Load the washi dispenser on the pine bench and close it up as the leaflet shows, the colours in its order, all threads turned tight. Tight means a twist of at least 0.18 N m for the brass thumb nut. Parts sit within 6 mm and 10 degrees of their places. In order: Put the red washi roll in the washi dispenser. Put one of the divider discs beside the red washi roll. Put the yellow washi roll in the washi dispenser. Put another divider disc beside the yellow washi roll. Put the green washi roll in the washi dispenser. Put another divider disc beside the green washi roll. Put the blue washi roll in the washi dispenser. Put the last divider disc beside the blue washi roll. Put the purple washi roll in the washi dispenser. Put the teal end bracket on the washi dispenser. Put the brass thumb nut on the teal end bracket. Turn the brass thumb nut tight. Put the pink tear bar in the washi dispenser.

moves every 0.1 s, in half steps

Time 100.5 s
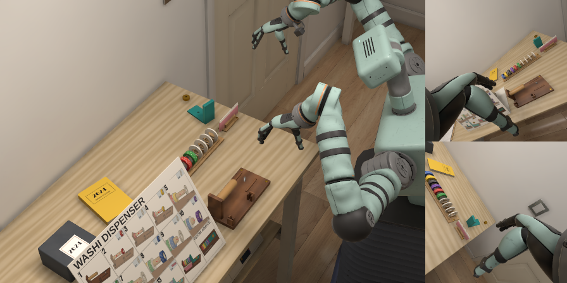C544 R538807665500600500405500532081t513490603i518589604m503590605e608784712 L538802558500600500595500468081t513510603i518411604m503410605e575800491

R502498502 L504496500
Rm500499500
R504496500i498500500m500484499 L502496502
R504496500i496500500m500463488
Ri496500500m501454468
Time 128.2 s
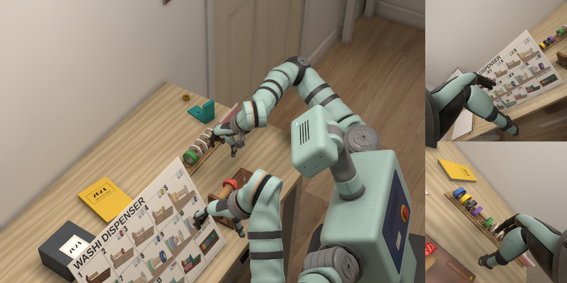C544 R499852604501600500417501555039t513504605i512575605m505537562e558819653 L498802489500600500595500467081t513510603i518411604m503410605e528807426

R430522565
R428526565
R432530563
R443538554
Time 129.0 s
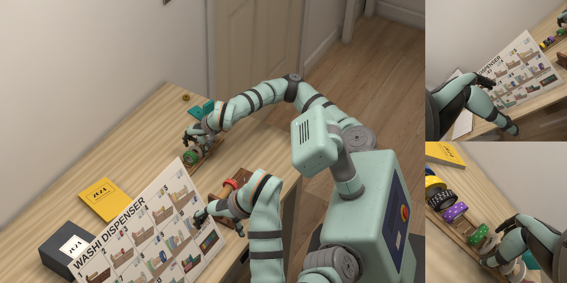C544 R480870621500600500417500555039t513504605i512575605m505537562e556838656 L498802489500600500595500467081t513510603i518411604m503410605e528807426

R502514500
R502502500
hold
hold
R502496498t500503500i500496500
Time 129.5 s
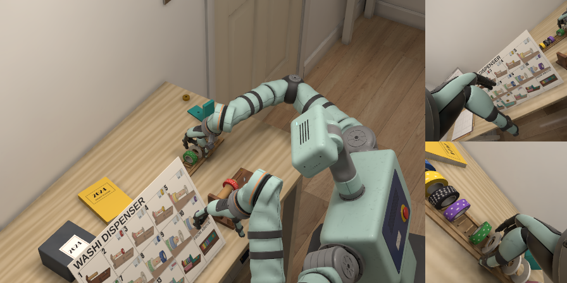C544 R480872621500600500417500555039t513504605i512574605m505537562e556839656 L498802489500600500595500467081t513510603i518411604m503410605e528807426

R502494498t500508500i500490500
Rt500511500i500488500
R502496500t500510500i500495500
Rt500500499
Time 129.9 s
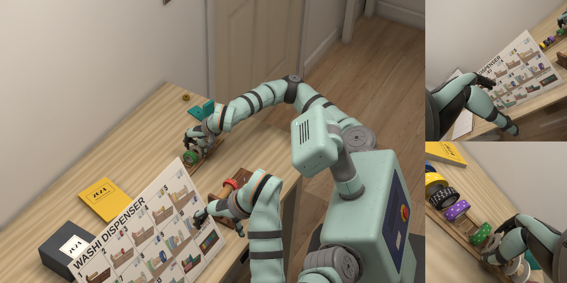C544 R479871621500600500417500555030t513510605i512568605m505537562e556839656 L498802489500600500595500467081t513510603i518411604m503410605e528807426

Rt500505499i501492499m500500499
Rt501510499i502486498m500500497
R502494500t501512499i502486498
R502480500t501515499i501485498m500500497
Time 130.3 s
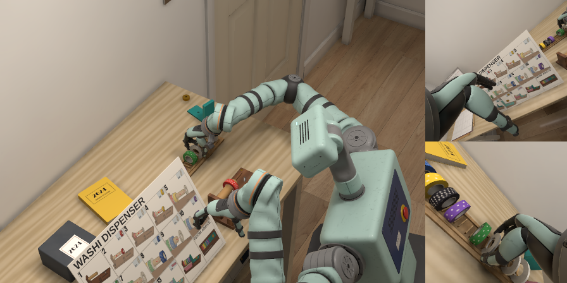C544 R479871621500600500417500555030t513509604i513566605m505537559e556839656 L498802489500600500595500467081t513510603i518411604m503410605e528807426

R504464498m500500497
R508444493t501516498
R517432485m500500497
R536446466
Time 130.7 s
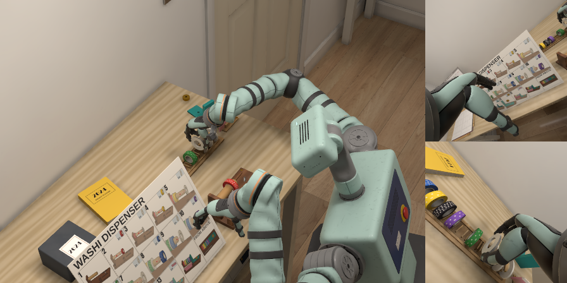C544 R482859618500600500417500555029t513510604i512566605m505537556e556833655 L498802489500600500595500467081t513510603i518411604m503410605e528807426

R553468446
R564486434t501514498m500500498
R571498425e491474487
R573504423
